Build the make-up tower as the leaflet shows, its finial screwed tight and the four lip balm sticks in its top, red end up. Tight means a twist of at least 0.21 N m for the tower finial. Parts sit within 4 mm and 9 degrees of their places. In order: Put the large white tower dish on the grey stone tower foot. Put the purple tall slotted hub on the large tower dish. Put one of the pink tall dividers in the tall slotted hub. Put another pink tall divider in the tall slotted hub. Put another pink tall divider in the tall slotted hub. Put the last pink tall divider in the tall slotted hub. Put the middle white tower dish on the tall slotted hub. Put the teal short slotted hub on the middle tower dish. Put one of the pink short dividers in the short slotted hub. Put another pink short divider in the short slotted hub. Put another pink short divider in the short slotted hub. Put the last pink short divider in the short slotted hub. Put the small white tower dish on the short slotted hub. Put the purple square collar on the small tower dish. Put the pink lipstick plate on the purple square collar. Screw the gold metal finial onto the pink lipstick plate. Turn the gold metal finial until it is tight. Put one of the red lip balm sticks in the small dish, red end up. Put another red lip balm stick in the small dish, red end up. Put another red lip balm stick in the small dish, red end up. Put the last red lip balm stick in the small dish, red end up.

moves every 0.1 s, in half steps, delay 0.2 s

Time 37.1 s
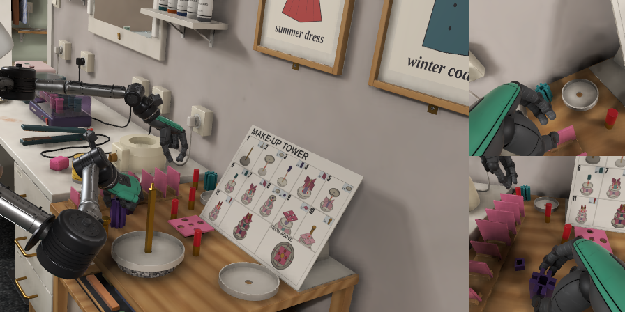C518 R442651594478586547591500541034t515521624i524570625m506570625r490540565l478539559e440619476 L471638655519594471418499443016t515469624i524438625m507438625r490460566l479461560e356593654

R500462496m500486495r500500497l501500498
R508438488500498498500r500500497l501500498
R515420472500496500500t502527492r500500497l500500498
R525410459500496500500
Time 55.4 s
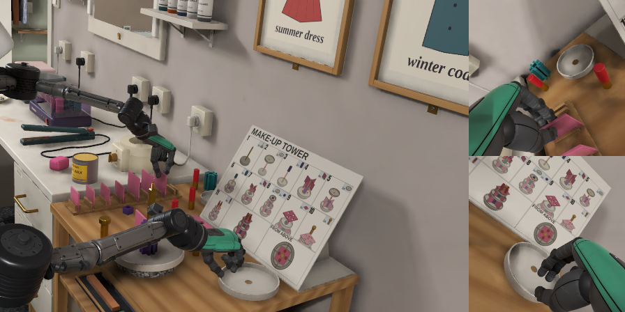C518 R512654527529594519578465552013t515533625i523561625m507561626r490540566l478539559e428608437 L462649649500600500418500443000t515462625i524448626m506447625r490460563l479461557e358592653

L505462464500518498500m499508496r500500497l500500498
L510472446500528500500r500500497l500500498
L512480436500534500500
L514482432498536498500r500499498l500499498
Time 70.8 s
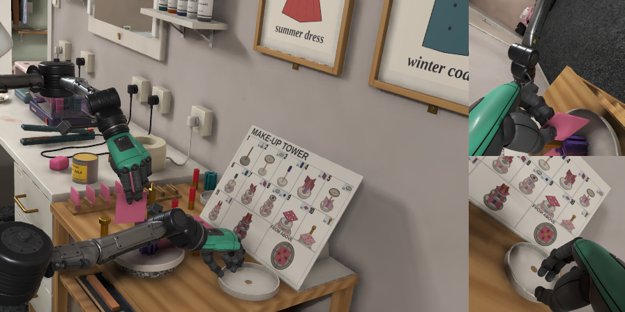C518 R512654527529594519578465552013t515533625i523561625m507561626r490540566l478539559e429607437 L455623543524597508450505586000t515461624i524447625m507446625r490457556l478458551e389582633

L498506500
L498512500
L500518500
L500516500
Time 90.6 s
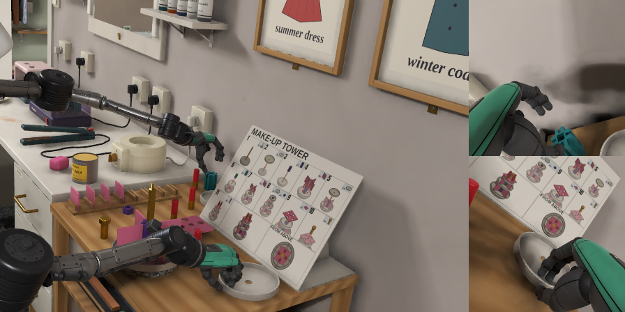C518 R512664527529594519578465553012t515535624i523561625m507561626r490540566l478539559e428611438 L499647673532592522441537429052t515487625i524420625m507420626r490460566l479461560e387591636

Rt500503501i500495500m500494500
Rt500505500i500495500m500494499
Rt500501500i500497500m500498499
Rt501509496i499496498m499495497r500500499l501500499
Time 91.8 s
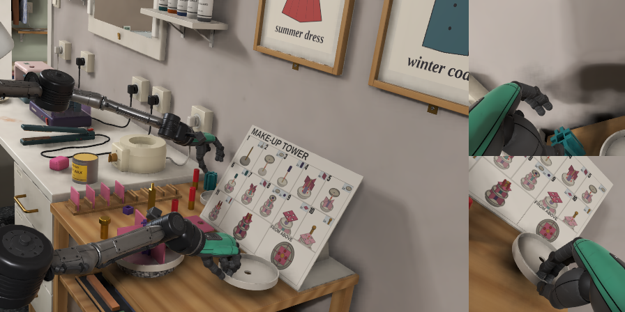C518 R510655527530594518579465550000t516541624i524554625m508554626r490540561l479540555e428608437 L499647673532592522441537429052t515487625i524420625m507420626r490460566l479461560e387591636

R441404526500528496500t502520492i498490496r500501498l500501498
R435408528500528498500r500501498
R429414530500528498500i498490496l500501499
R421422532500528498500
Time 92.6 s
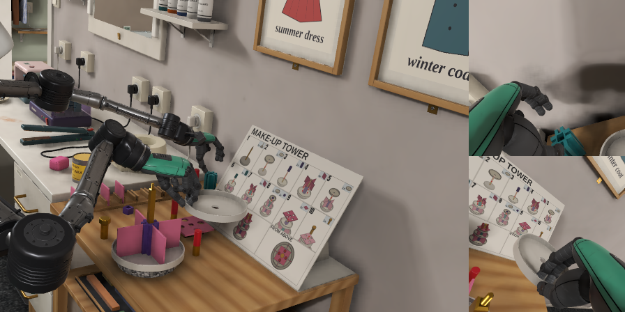C518 R484619538538592507591461516000t515541624i523554625m506554626r490542556l478541551e437608448 L499647673532592522441537429052t515487625i524420625m507420626r490460566l479461560e387591636

R447474524500514500500e530458555
R449476526500512500500e531410547
R453478521498512500500e525360539
R458478517498512500500e511348538
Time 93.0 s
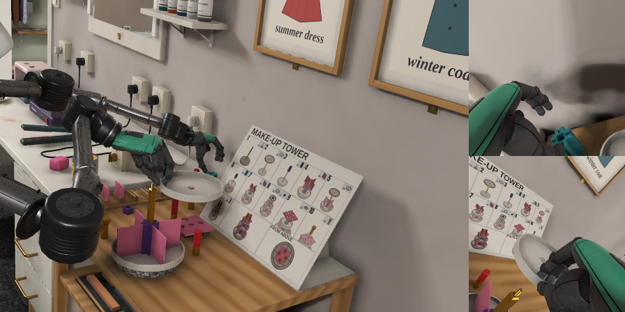C518 R470611544540591502591460503000t515541624i523554625m506554626r490542556l478542551e444601462 L499647673532592522441537429052t515487625i524420625m507420626r490460566l479461560e387591636

R460478513500512500500e497370540
R458480515500512500500e489394548
R456476517500512500500e480398555 Le500498500
R449472520498514500500e468394563
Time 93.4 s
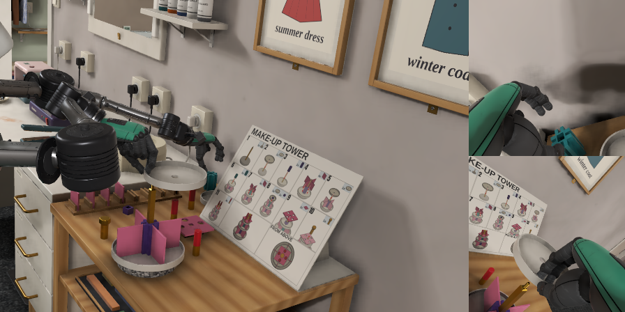C518 R460607549541591499591459495000t515541624i523554625m506554626r490542556l478542551e447572470 L499647673532592522441537429052t515487625i524420625m507420626r490460566l479461560e387591636

R454476517498512500500e468416553
R474486511e481458529
R494496502500502500500
L502498498
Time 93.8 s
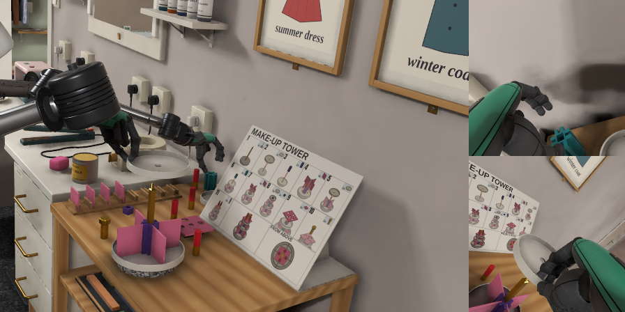C518 R451602552542591495590458487000t515541624i523554625m506554626r490542556l478542551e442551482 L499647673532592522441537429052t515487625i524420625m507420626r490460566l479461560e387591636

hold
R498508500
R496530500500500498500e496492510
R498548498e491486518
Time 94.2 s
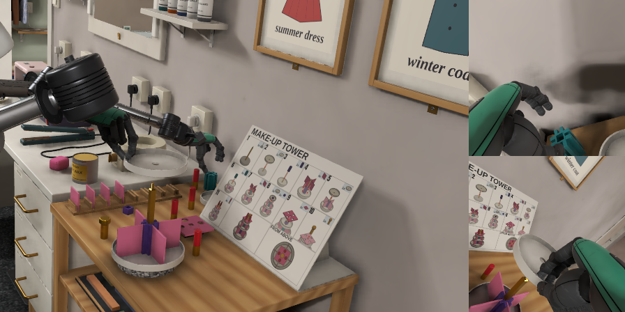C518 R450601553542591494590458486000t515541624i523554625m506554626r490542556l478542551e441550483 L500647673532592522441537429052t515487625i524420625m507420626r490460566l479461560e387591635

R498554498498500500500e491486522
R498550498498500506500e492488516
R498538500500500512500e492484504
R500526498503500518500e492484490
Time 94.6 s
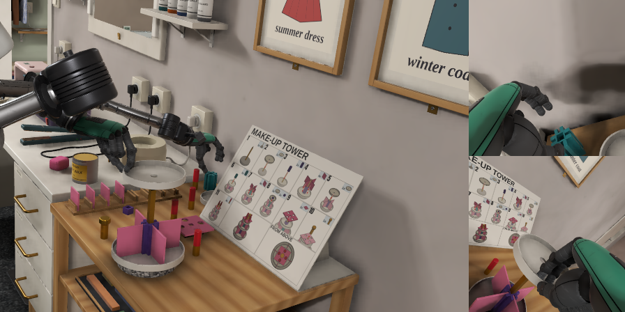C518 R450610552542590494589457486000t515541624i523554625m506554626r490542556l478542551e440548486 L499647673532592522441537429052t515487625i524420625m507420626r490460566l479461560e387591636

R502512498505500524500e491482474
R504502498505500524500e493486468
R506498500503500520500
R504500500500500514500
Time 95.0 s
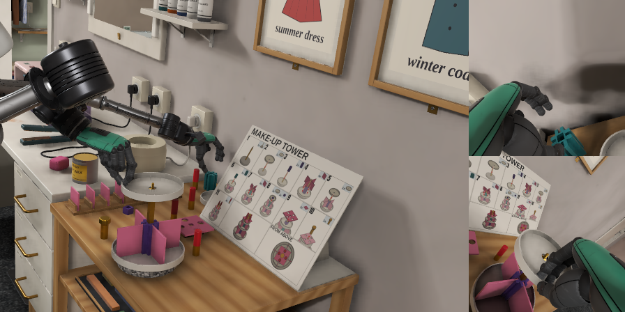C518 R450617552531595495594469486000t515541624i523553625m506554626r490542556l478542551e438545485 L499647673532592522441537429052t515487625i524420625m507420626r490460566l479461560e387591635

R504500500
hold
R502500498
R502498498
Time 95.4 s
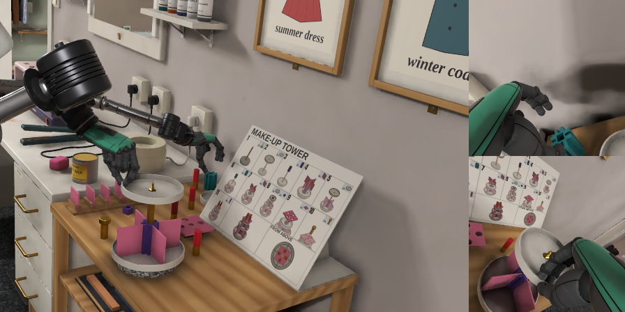C518 R450617552520598496597479485000t515540624i523553625m506553625r490542556l478542551e438545481 L499647673532592522441537429052t515487625i524420625m507420626r490460566l479461560e387591635

hold
R504500500
hold
R504500500
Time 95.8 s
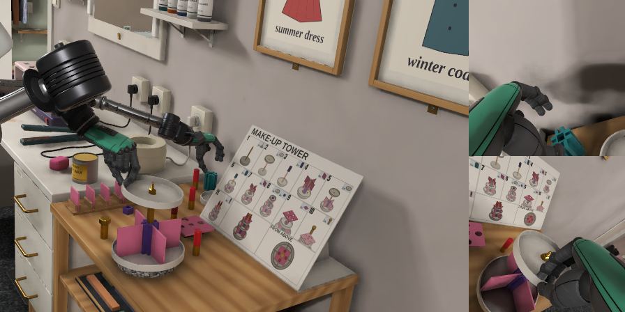C518 R451617552520598496597479486000t515540624i523553625m506553625r490542556l478542551e438545481 L499647673532592522441537429052t515487625i524420625m507420626r490460566l479461560e387591636

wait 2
R504524500
R502548500
R502562500500500500500
R502564500
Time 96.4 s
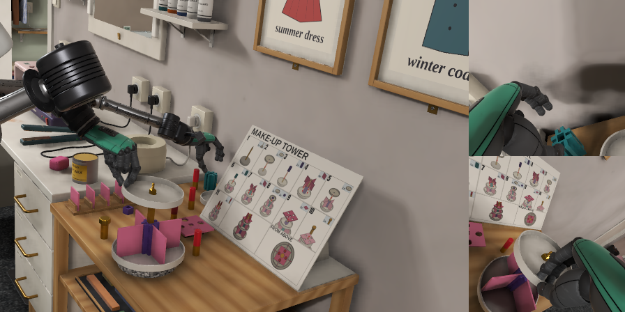C518 R451619552520598496597479486000t515540624i523553625m506553625r490542556l478542551e439546481 L499646673532592522441538429052t515487625i524420625m507420626r490460566l479461560e387591635

R500570496
R506502502500500500500 L506506502
R508504504
R510508504
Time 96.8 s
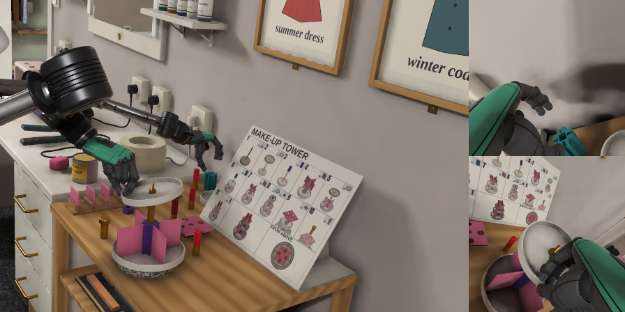C518 R451624553524597499596476485000t514538625i522550623m505551623r490542556l478542551e440548484 L498645672532592522441538429052t515487625i524420625m507420626r490460566l479461560e387591635

hold
hold
R504506498500500498500
R502506500498500492500 L502502500
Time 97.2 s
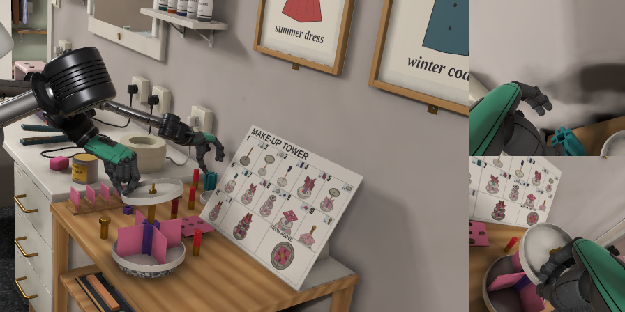C518 R451623554523597498596477485000t515537625i523550624m505550624r490542556l478542551e440548484 L499646673532592522441537429052t515487625i524420625m507420626r490460566l479461560e387591636

R500506500498500484500
R500506498497500480500
R500504498497500478500
R500504500495500478500
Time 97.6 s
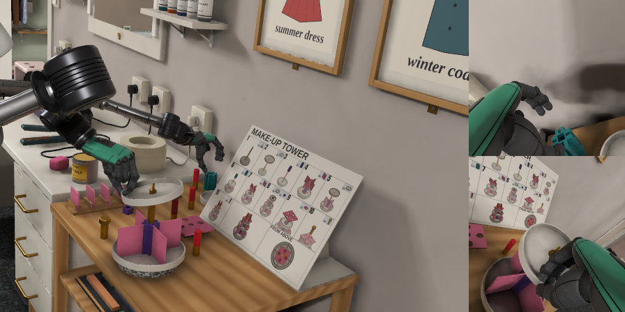C518 R451623554529596497595471485000t515538625i523551624m505550624r490542556l478542551e439548487 L499646673532592522441537429052t515487625i524420625m507420626r490460566l479461560e387591636

R500504500495500478500e481482547
R500504500497500478500e474476551
R500504498497502476500
R500504498497502476500
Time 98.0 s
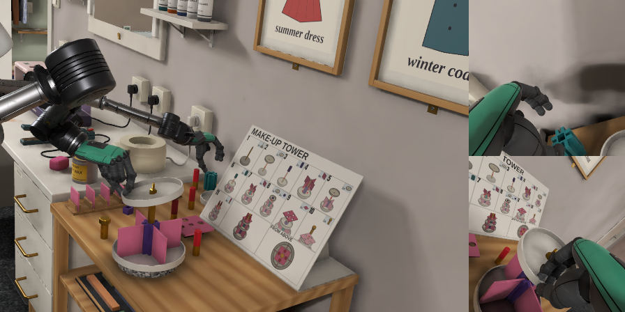C518 R451623554543590495589456486000t515538625i523551624m505551624r490542556l478542551e437546494 L499646673532592522441537429052t515487625i524420625m507420626r490460566l479461560e387591635

R502500498495500478500t502521491i498491496m500490494r500501500
R502490496496500486500
R502476496
R500466494
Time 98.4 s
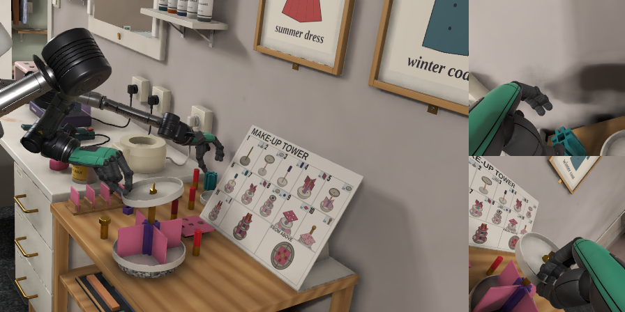C518 R450623553557582493581442487000t515538625i523552625m506551624r490542556l478542551e434544504 L499646673532592522441537429052t515487625i524420625m507420626r490460566l479461560e387591635

R500460492500502502500
R502456494500502506500
R502454498500500512500
R502454498500500514500e483466454
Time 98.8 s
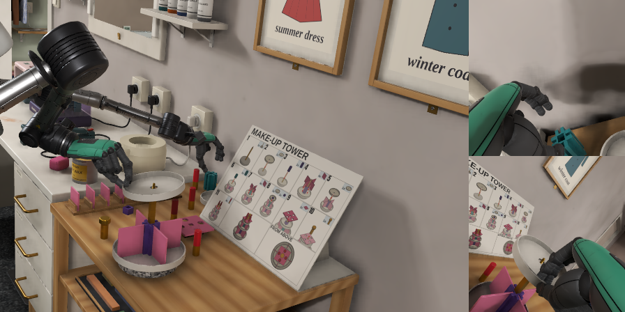C518 R450617552558581492580442487000t516539624i523552625m508552625r490543556l478542551e432541500 L499646673532592522441537429052t515487625i524420625m507420626r490460566l479461560e387591635

R502454500502500514500t502520493m497489494e473458459
R500456500502500514500e481470459
R500460500502500514500e493486458
R502476500e499496474
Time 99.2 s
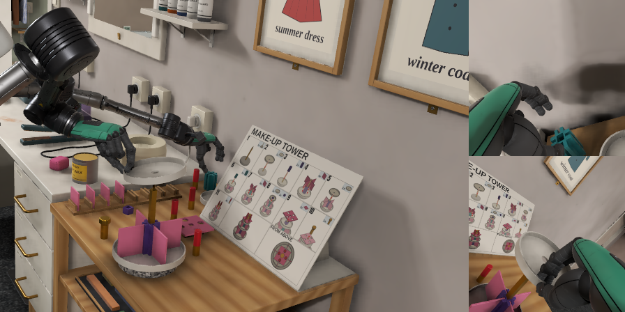C518 R451608552550586493585450487000t516539624i523552625m508552624r490543556l478542551e429534491 L499647673532592522441537429052t515487625i524420625m507420626r490460566l479461560e387591635

R502490500500500502500e500498490
Rm498488493e500498498
hold
R498502500500500500500
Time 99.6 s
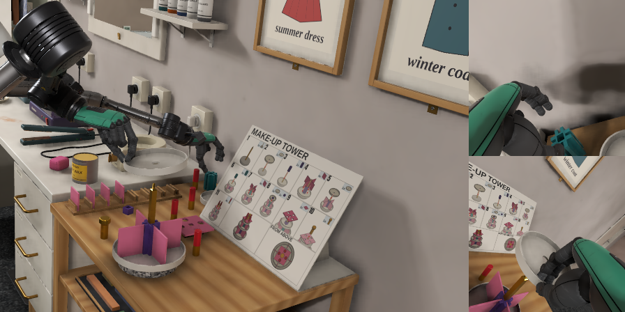C518 R451602552544590494589456486000t516539625i523552625m507552625r490543556l478542551e428532485 L499646673532592522441537429052t515487625i524420625m507420626r490460566l479461560e387591635

R500520500500500506500
R502540502498500512500t502519492m496487492
R504550504498500516500
R502550504500500516500
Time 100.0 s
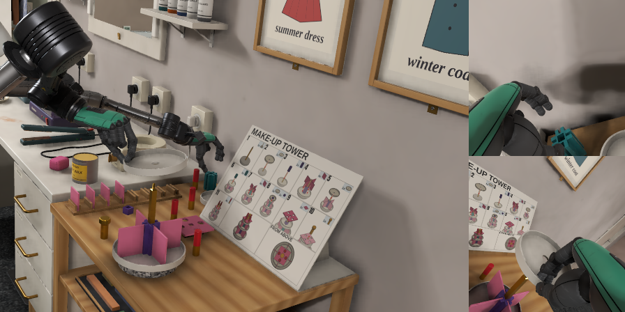C518 R450604552542590494589457486000t516539625i523552625m509551625r490543556l478542551e429533486 L499646673532592522441537429052t515487625i524420625m507420626r490460566l479461560e387591635

R500542502502500516500
R500530498503500518500
R502516498503500522500
R504506498503500526500
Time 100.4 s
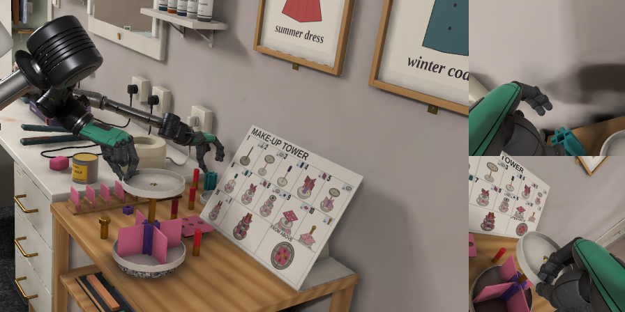C518 R451615553531595494594468486000t516539624i523552625m508551624r490543556l478542551e433538487 L499647673532592522441537429052t515487625i524420625m507420626r490460566l479461560e387591635

R504502498503500522500
R504500500502500516500
R504500500
R502500498500500504500
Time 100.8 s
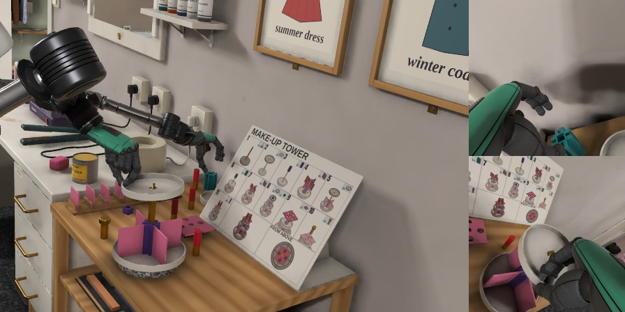C518 R451617552515599496598485486000t516538624i522551624m508550624r490543556l478542551e436541481 L499646673532592522441537429052t515487625i524420625m507420626r490460566l479461560e387591635

R502500498
hold
R502500500
R504500500
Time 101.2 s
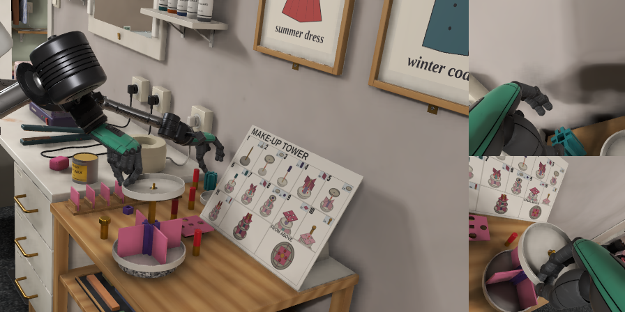C518 R451618553511599496598489486000t516538625i522551624m508550624r490543556l478542551e436542479 L499646673532592522441537429052t515487625i524420625m507420626r490460566l479461560e387591635

R504500498t503521492i499494497
R504500498
hold
hold
R500498500
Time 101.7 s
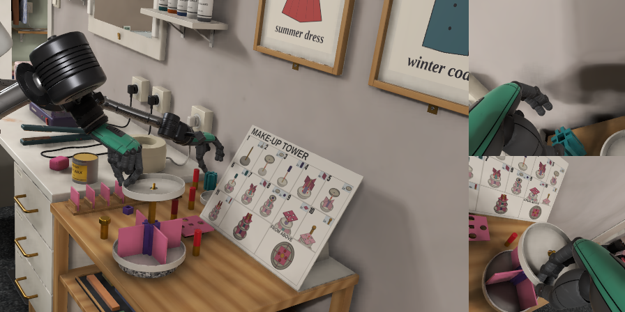C518 R452618552511599496598489486000t516537625i522550624m507549623r490543556l478542551e436542479 L499646673532592522441537429052t515487625i524420625m507420626r490460566l479461560e387591635

R496498502502500498500
R494498502500500494500
R496498500500500492500
R500498500500500498500
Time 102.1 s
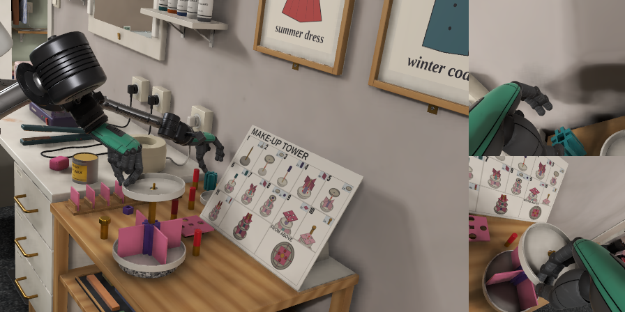C518 R452617553511599497598489486000t516538625i523551624m507549623r490543556l478542551e436542479 L499647673532592522441537429052t515487625i524420625m507420626r490460566l479461560e387591635

R502500498500500504500
R502500498500500506500
R502500498
R502500500
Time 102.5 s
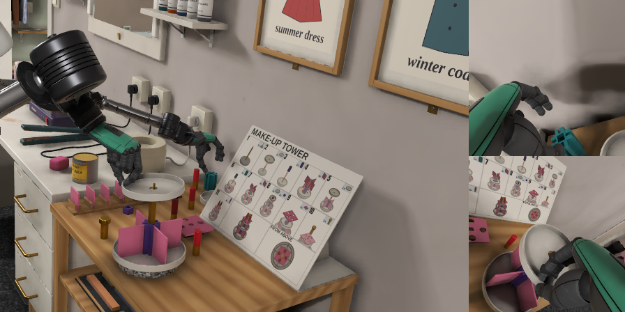C518 R451617553513599497598487486000t516538625i523551624m507549623r490543556l478542551e436542480 L499646673532592522441537429052t515487625i524420625m507420626r490460566l479461560e387591635

R502500500500502500500
R504500500
R504500498
R504500498
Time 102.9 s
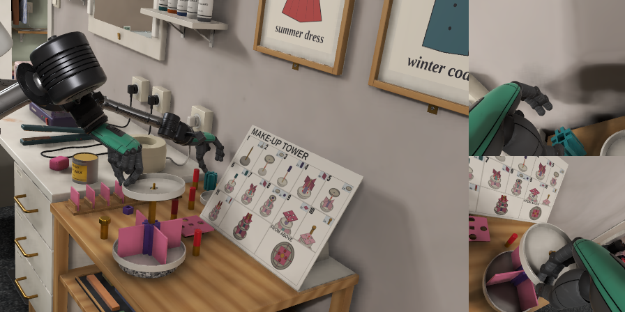C518 R452617553511599497598489486000t516538625i523551624m507549623r490543556l478542551e436542479 L499646673532592522441537429052t515487625i524420625m507420626r490460566l479461560e387591635

hold
R502500500
hold
hold
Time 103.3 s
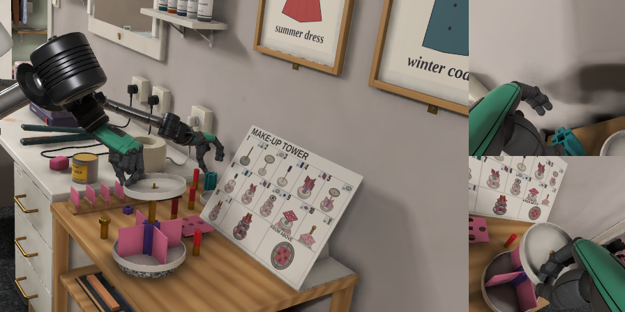C518 R453617553511599497598489485000t516538625i523551624m507549623r490543556l478542551e436542479 L499646673532592522441537429052t515487625i524420625m507420626r490460566l479461560e387591635

R494500502
R488498504e494490508
R488498502500500496500
R494498500500500492500
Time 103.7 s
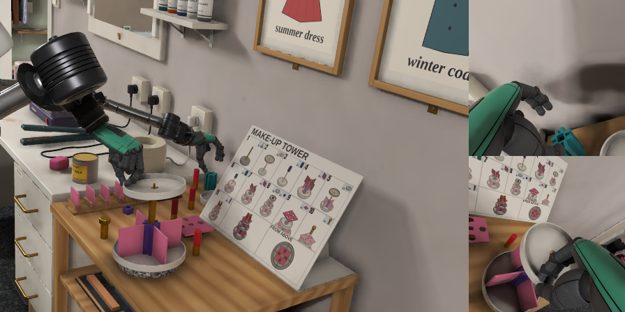C518 R452618553511599497598489485000t516538625i523551624m507549623r490543556l478542551e436542479 L499646673532592522441537429052t515487625i524420625m507420626r490460566l479461560e387591635

R500500500500500496500
R504498500500500504500
R504498500500500506500t503520493
R502500500500500504500
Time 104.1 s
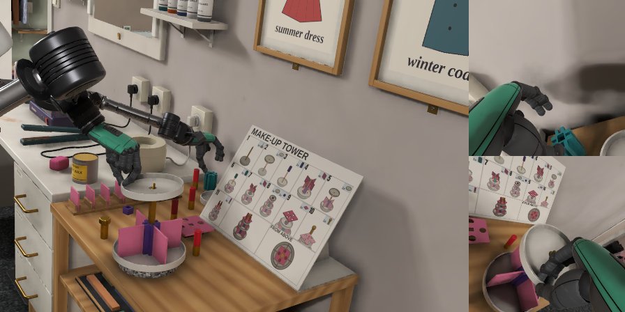C518 R451618553514599497598486485000t516538625i523551624m507549623r490543556l478542551e435541481 L499646673532592522441537429052t515487625i524420625m507420626r490460566l479461560e387591635

hold
R502500498
hold
R502500498
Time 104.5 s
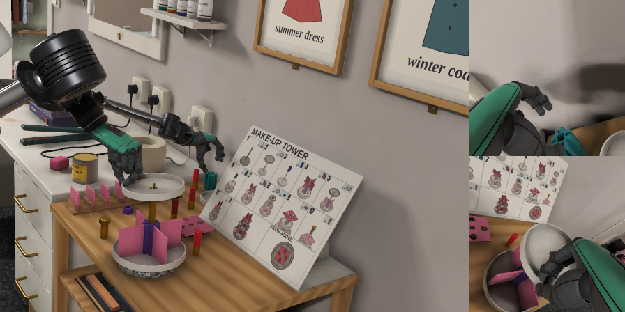C518 R452618553511599497598489485000t516538625i523551624m507549623r490543556l478542551e436541480 L499646673532592522441537429052t515487625i524420625m507420626r490460566l479461560e387591635

R504500500
hold
R504500500
hold
hold
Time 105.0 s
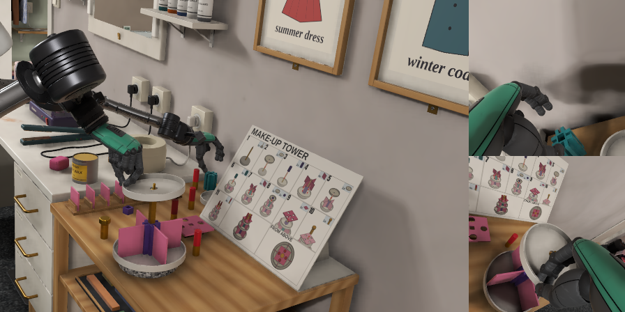C518 R452618553511599497598489485000t517537625i523551624m507549623r490543556l478542551e436542480 L499646673532592522441537429052t515487625i524420625m507420626r490460566l479461560e387591635

R502498498500500490500
R500498498499500482500
R498498500497500478500
R498498500495500476500
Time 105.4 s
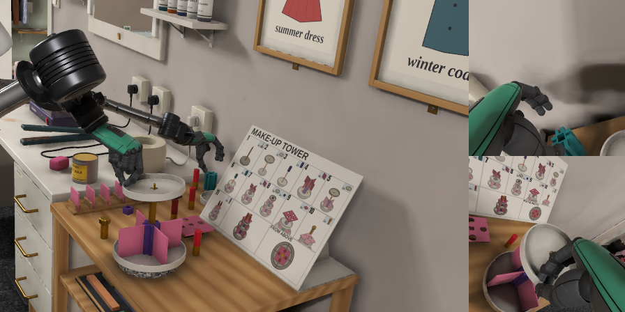C518 R452618553513599497598486486000t517537625i523551624m507549623r490543556l478542551e436541481 L499646673532592522441537429052t515487625i524420625m507420626r490460566l479461560e387591635

R498500500495500476500
R498500500497500476500
R498498498497502476500
R498498498497502474500
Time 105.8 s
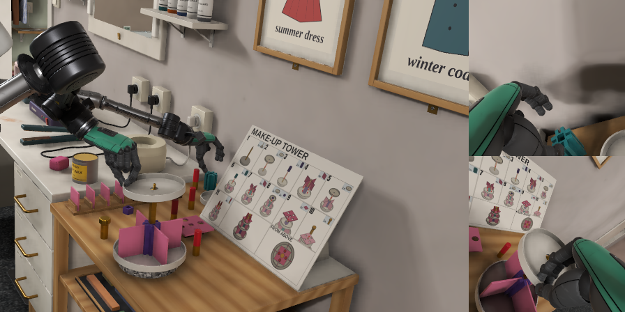C518 R452617553529596494595471486000t517537625i523551624m507549623r490543556l478542551e434539487 L499646673532592522441537429052t515487625i524420625m507420626r490460566l479461560e387591635

R498498500497500476500
R498494500497500478500t501520492
R500478500498500490500
R502460500500500504500
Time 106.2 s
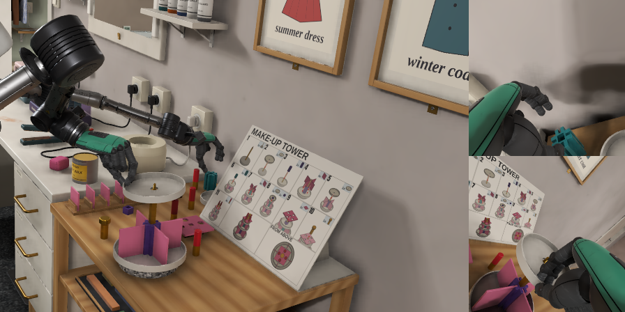C518 R451617553545589492588455487000t517537625i523552624m508550624r490543556l478542551e432538494 L499646673532592522441537429052t515487625i524420625m507420626r490460566l479461560e387591635

R502452500502500514500
R502452500502500516500
R502452500502500516500
R502458500500500514500
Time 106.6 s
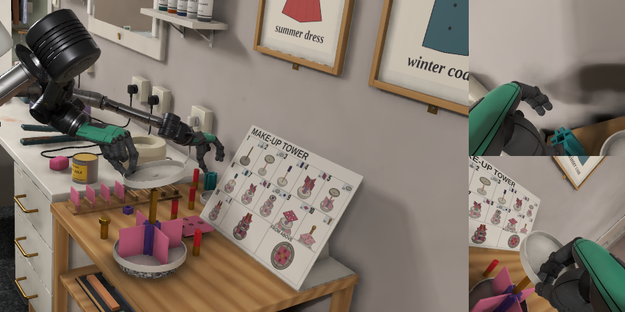C518 R452610553544589492589455487000t517538625i523553624m507550624r490543556l478542551e430535491 L499646673532592522441537429052t515487625i524420625m507420626r490460566l479461560e387591635

R500474500500500508500
hold
R500498500
R500498500
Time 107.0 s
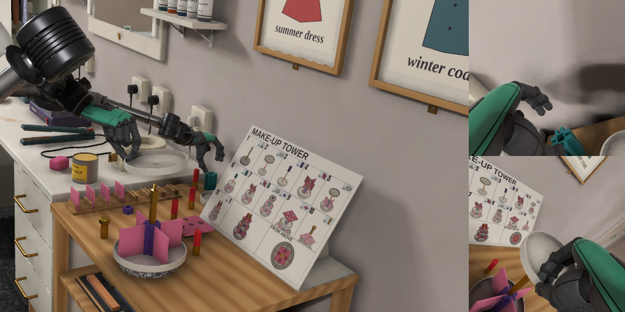C518 R452602553535593494592464486000t517538625i523553624m507550624r490543556l478542551e430534483 L499646673532592522441537429052t515487625i524420625m507420626r490460566l479461560e387591635

R500502500500500502500
R500520502502500506500
R500540504504500510500t500518494
R500550504504500514500
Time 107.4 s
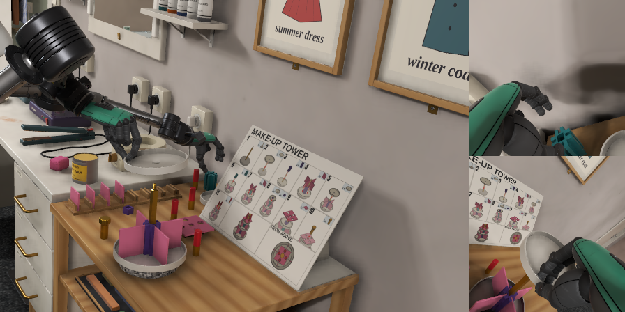C518 R452602554534594494593465486000t517538625i523553624m507550624r490543556l478542551e430534483 L499647673532592522441537429052t515487625i524420625m507420626r490460566l479461560e387591635

R500550504505500518500
R500542502503500518500e514518496
R500532500503500518500
R502518500503500522500
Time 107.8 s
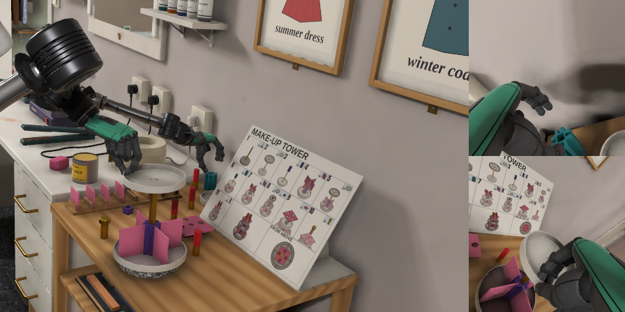C518 R452612555525597496596475485000t517538625i523552624m507550624r490543556l478542551e434539484 L499647673532592522441537429052t515487625i524420625m507420626r490460566l479461560e387591635

R504506500505500526500
R506502498505500522500
R504500498502500514500
R502498500500500508500t500519492
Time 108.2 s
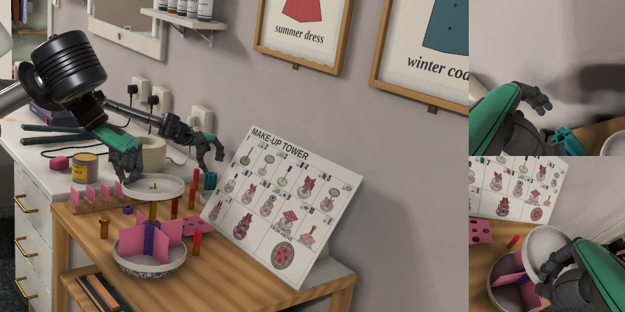C518 R452617555508600499598491485000t517538625i523552624m507549623r490543556l478542551e436542480 L499646673532592522441537429052t515487625i524420625m507420626r490460566l479461560e387591635

R502498500
R502500500
hold
R502500500
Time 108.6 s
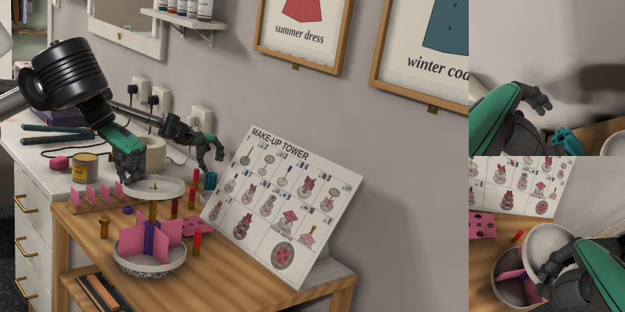C518 R452617555501600500599499485000t516538625i523551624m507549623r490543556l478542551e437544477 L499646673532592522441537429052t515487625i524420625m507420626r490460566l479461560e387591635

R502500500
hold
R502498498
hold
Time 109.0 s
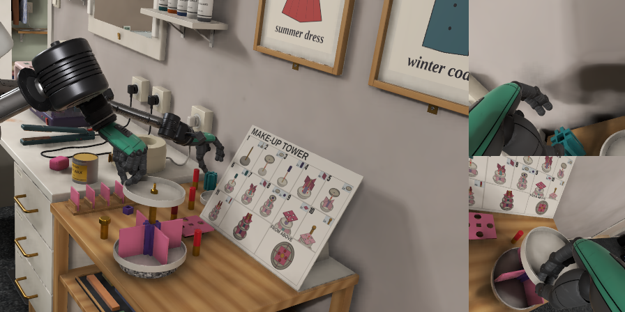C518 R453618555501600500599499485000t516538625i523552624m507549623r490543556l478542551e437544477 L499647673532592522441537429052t515487625i524420625m507420626r490460566l479461560e387591635

hold
hold
R498522500
R498546500
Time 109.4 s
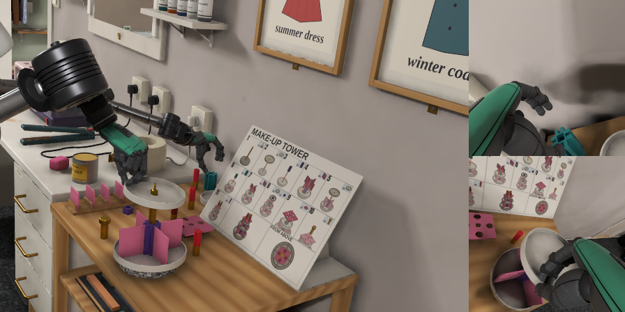C518 R453618554501600500599499485000t516538625i523552624m507549623r490543556l478542551e437544477 L499646673532592522441537429052t515487625i524420625m507420626r490460566l479461560e387591635

R498562500
R498562500
R498552500
R498538500e506510514
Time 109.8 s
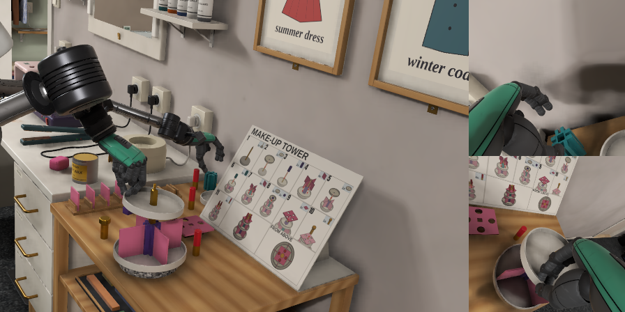C518 R453626554501600500599499485000t516538625i523552624m507549623r490543556l478542551e439547479 L499647673532592522441537429052t515487625i524420625m507420626r490460566l479461560e387591635

R498532500e504508514
R498526500
R498516498
hold
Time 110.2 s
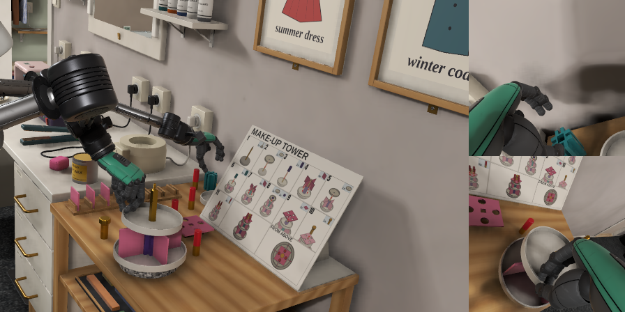C518 R453636555501600500599499485000t516538625i523552624m507549623r490543556l478542551e441551483 L499646673532592522441538429052t515487625i524420625m507420626r490460566l479461560e387590635

hold
Ri499494498m498491495
R500502500t500515495i499495498m498493496 L500502500
Rt500505499i500498500m499498499 L500516500
